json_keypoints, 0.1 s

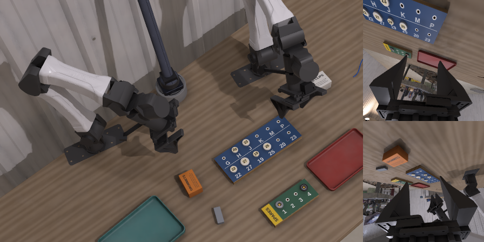R 236 -91 122, 24 57 -79, -95 29 -9, 75. L 312 260 124, 49 -11 -86, -15 97 -21, 75. Camera 1106 -278 1649, -51 13 -85, 42 90 -11
{"right": {"points": [206.6, -158.7, 216.8, 281.2, -104.6, 126.4, 190.6, -76.9, 118.3]}, "left": {"points": [252.8, 273.5, 227.5, 305.3, 306.0, 114.2, 319.0, 214.1, 134.0]}}

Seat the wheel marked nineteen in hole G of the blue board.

{"right": {"points": [207.1, -159.2, 216.8, 281.8, -105.3, 126.4, 191.3, -77.4, 118.3]}, "left": {"points": [252.6, 272.4, 227.4, 305.5, 305.3, 114.3, 318.4, 213.2, 133.5]}}
